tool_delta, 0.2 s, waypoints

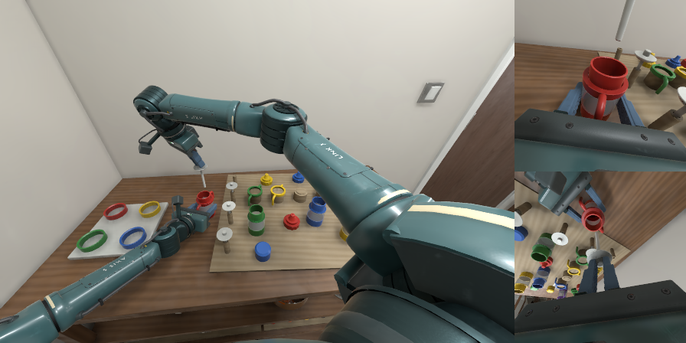R -189 284 475, 24 93 29, -77 0 64, 12. L -192 467 464, 22 30 93, 97 1 -24, 56. Base. Head -35 34. Camera 1332, 0 56 83, 100 0 0

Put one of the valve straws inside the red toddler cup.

R544496566500501501488 L500500500499500499491 B500500500 E505501
